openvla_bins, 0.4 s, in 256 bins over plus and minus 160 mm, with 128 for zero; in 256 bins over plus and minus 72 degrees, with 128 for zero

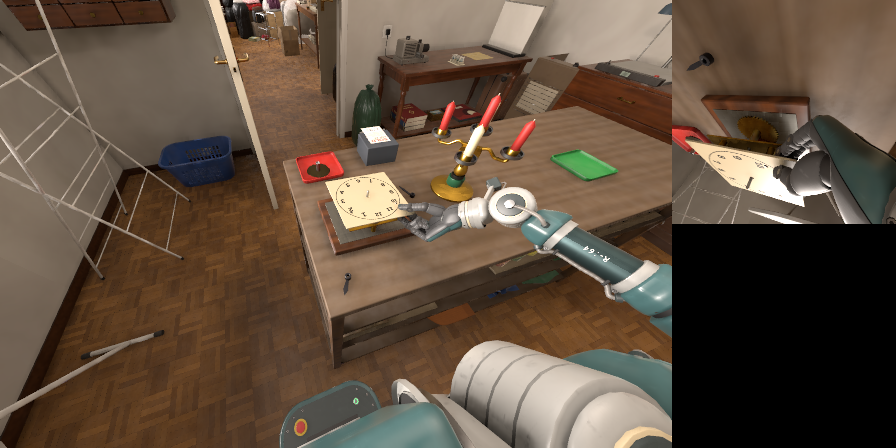R 170 -36 572, -89 -35 30, -3 69 73, 0, tips 15 40 123, 24 51 125, 6 51 125, -10 43 55, -22 42 51. Base. Head -20 50. Camera 1357, 0 -64 -77

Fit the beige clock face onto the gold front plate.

127 126 125 129 128 130 0 128 128 128 128 128 128 128 128 128 128 128 128 128 128 128 128 128 128 128 128
